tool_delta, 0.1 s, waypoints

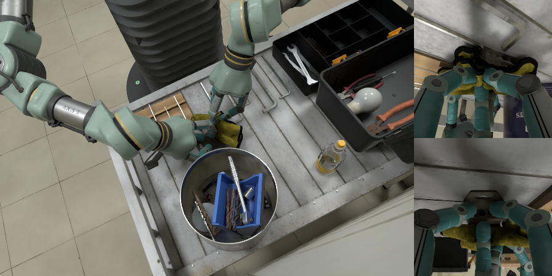R -76 621 293, 49 82 30, -12 -28 95, 19, tips 0 -17 146, 16 9 147, -15 9 147. L -41 600 343, -32 89 -34, 95 29 -13, 5, tips 0 7 146, 9 -8 146, -10 -8 147. Base. Camera 643, -11 90 43, 99 12 0

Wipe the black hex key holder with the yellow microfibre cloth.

R505499507500502500509t500493503i505499502m499500500 L466531510500502499527t500472481i468521471m533521470 B500500500
